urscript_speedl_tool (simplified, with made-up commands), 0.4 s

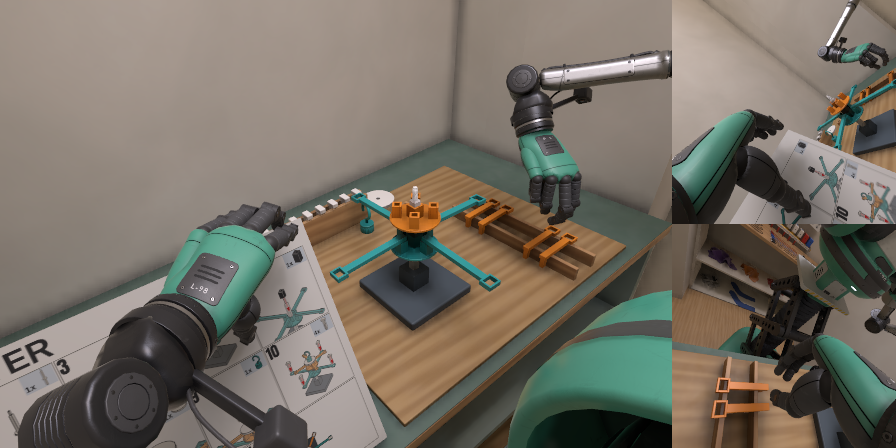R 332 445 622, 2 100 -8, 17 -8 -98, 18, tips 15 30 125, 24 63 125, 6 63 126, -10 40 66, -22 39 59. L -99 298 333, 1 74 67, -38 62 -68, 96, tips 15 12 123, 21 -106 124, 4 -106 125, -13 -107 122, -28 -104 102. Base. Camera 565, -5 57 82, 100 9 0

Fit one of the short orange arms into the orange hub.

right: speedl(in_tool([0.052, -0.003, 0.079, -0.01, 0.04, -0.84]), a=5)
right: rq_move(207)
right: set_thumb([0.000, 0.000, 0.000])
right: set_index([0.000, 0.000, 0.000])
right: set_middle([0.000, 0.000, 0.000])
right: set_ring([0.000, 0.000, 0.000])
right: set_little([0.000, 0.000, 0.000])
left: speedl(in_tool([0.000, 0.000, 0.000, 0.00, 0.00, 0.00]), a=5)
left: rq_move(0)
left: set_thumb([0.000, 0.000, 0.000])
left: set_index([0.000, 0.000, 0.000])
left: set_middle([0.000, 0.000, 0.000])
left: set_ring([0.000, 0.000, 0.000])
left: set_little([0.000, 0.000, 0.000])
set_base([0.000, 0.000, 0.000])
